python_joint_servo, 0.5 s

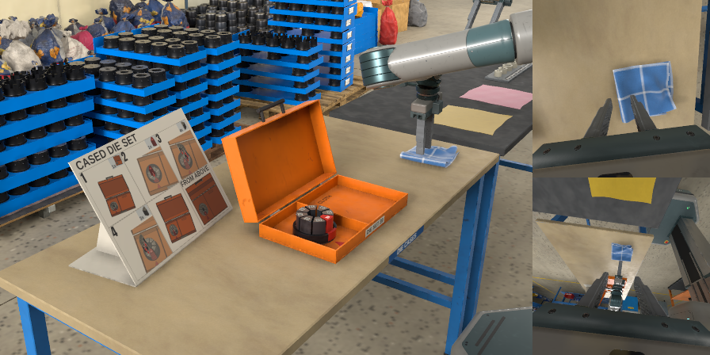R joints 84 81 -74 114 -52 75 -58, 470 -335 1158, 1 66 -75, -100 2 0, 60. L joints 74 22 -101 113 -111 76 -85, 474 19 854, 0 -8 -100, 2 -100 8, 42. Torso joints 786. Base. Camera -256 1838 1589, 54 -74 -40, -81 -59 0
right.servo_j([1.463, 1.420, -1.297, 1.995, -0.916, 1.315, -1.008])
right.gripper.move(0.060)
left.servo_j([1.290, 0.388, -1.764, 1.965, -1.938, 1.325, -1.490])
left.gripper.move(0.042)
torso.move(0.786)
base.move(0.000, 0.000, 0.000)

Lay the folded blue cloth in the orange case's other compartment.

right.servo_j([1.463, 1.419, -1.298, 1.994, -0.916, 1.315, -1.008])
left.servo_j([1.222, 0.365, -1.798, 1.892, -2.007, 1.278, -1.502])
